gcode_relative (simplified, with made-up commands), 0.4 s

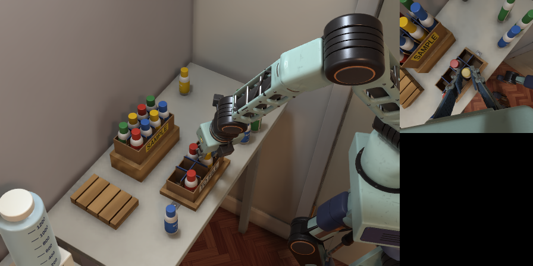R 461 -69 108, 21 -37 -91, -85 -52 1, 22. Camera 373 817 1153, 8 -67 -74, -99 -15 3

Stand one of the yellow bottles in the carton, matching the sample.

G91 G1 X-0.2 Y0.0 Z-3.8 A0.0 B0.0 C0.0 S16.8
